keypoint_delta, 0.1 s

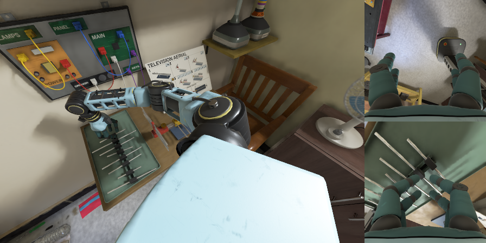R -354 545 354, 9 99 6, 10 -7 99, 17, tips 19 -18 131, 19 16 130, -19 16 130, -19 -16 130. L -408 305 -375, 0 100 0, 41 0 91, 112, tips 19 66 131, 19 -66 131, -19 -66 131, -19 66 131. Base. Head -66 52. Camera 1417, 0 79 62, 100 0 0

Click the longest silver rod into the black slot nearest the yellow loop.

R501502496524498502496499508t500499500i500503501m500503501r500497501 L500500500499500500499500500 B500500500
